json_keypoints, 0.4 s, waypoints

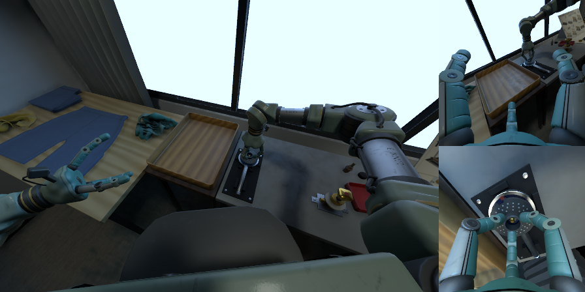R 523 -189 60, 0 0 -100, -99 -12 0, 29, tips 0 -21 146, 21 12 147, -19 11 146. L 360 253 273, 54 -84 -7, -80 -54 28, 142, tips 0 82 147, 71 -41 147, -71 -41 147. Base. Camera 103 -6 616, 66 -6 -75, -9 -100 0
{"right": {"points": [523.9, -188.9, 180.3, 547.5, -186.1, 60.2, 499.2, -192.1, 60.4], "thumb": [0.0, -21.0, 145.9], "index": [21.1, 11.5, 146.6], "middle": [-18.7, 11.3, 146.0]}, "left": {"points": [295.3, 353.8, 281.6, 295.9, 209.7, 295.6, 424.9, 297.1, 250.7], "thumb": [0.0, 82.0, 146.6], "index": [71.1, -41.0, 146.5], "middle": [-71.1, -41.0, 146.5]}, "base": [0.0, 0.0, 0.000]}

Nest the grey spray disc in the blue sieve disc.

{"right": {"points": [523.6, -189.4, 172.4, 540.1, -187.5, 52.4, 506.4, -191.6, 52.5], "thumb": [0.0, -2.1, 136.6], "index": [-4.2, -2.1, 132.0], "middle": [5.6, 0.2, 132.0]}, "left": {"points": [295.0, 353.7, 281.7, 295.7, 209.5, 295.7, 424.7, 296.9, 250.9]}}
